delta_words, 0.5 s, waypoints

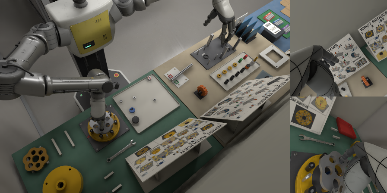R -179 931 355, -9 100 0, 1 0 -100, 46, tips 12 10 134, 19 96 136, 7 49 68, -11 47 60. L 334 620 655, 0 100 0, -60 0 80, 104, tips 9 10 133, 25 -112 135, 7 -113 135, -11 -113 131. Base. Camera 1025, 4 88 46, 100 -4 0

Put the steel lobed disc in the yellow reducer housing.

R left 1 down 4 away 1 tipaway 0 close 15t505545488i502449487m500500500r500499500 L right 1 away 1 B500500500
